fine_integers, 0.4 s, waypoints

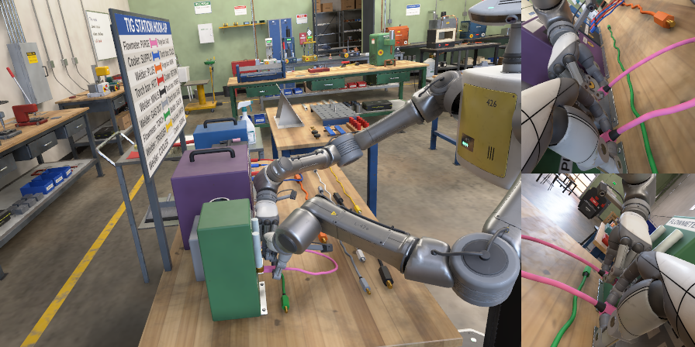R 731 19 57, 15 38 -91, 5 92 39, 3, tips 18 38 122, 19 66 122, 7 48 68, -11 47 60. L 730 115 57, 29 -10 -95, -12 98 -14, 4, tips 17 -36 122, 21 -64 122, 7 -48 68, -11 -47 60. Base. Camera 753 936 650, -2 -93 -36, -99 6 -9
73051,1937,5724,1146,29454,5888,282,1763,3804,12189,1855,6566,12242,704,4846,6764,-1088,4700,5998,72960,11523,5656,-2060,28451,-1727,351,1734,-3649,12235,2088,-6419,12202,653,-4821,6810,-1093,-4683,6036,0,0,0

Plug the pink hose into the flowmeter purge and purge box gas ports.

73390,1877,6082,1317,29184,5823,0,1767,5611,11366,2177,5071,11597,705,4872,6782,-1087,4637,6032,73370,11545,6210,-2059,27526,-1782,0,1921,-5493,11442,2227,-4836,11389,652,-4773,6853,-1089,-4606,6062,7,17,0
